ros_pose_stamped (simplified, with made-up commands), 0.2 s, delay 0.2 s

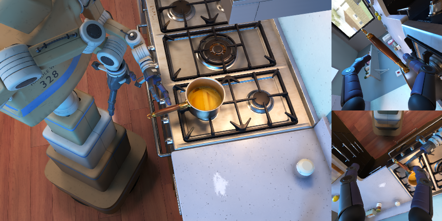R 347 3 1243, 0 0 -100, 0 100 0, 126, tips 0 -74 146, 0 74 147. L 415 147 1026, 77 -64 -8, 28 45 -85, 76, tips 0 47 146, 0 -46 147. Camera 764 -448 2270, -23 40 -89, 89 46 -2
right_pose: {position: {x: 0.3468, y: 0.0027, z: 1.2433}, orientation: {x: 0.000, y: -1.000, z: 0.001, w: 0.001}}
right_gripper: {position: 0.1261}
right_thumb: {thumb_x: 0.0000, thumb_y: -0.0744, thumb_z: 0.1461}
right_index: {index_x: 0.0000, index_y: 0.0736, index_z: 0.1467}
left_pose: {position: {x: 0.4154, y: 0.1471, z: 1.0257}, orientation: {x: -0.119, y: 0.726, z: -0.511, w: 0.444}}
left_gripper: {position: 0.0759}
left_thumb: {thumb_x: 0.0000, thumb_y: 0.0466, thumb_z: 0.1457}
left_index: {index_x: 0.0000, index_y: -0.0459, index_z: 0.1469}

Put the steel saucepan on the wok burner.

right_pose: {position: {x: 0.3465, y: 0.0030, z: 1.2434}, orientation: {x: 0.000, y: -1.000, z: 0.000, w: 0.001}}
left_pose: {position: {x: 0.4218, y: 0.1415, z: 1.0251}, orientation: {x: -0.146, y: 0.716, z: -0.519, w: 0.443}}
left_gripper: {position: 0.0761}
left_index: {index_x: 0.0000, index_y: -0.0463, index_z: 0.1469}
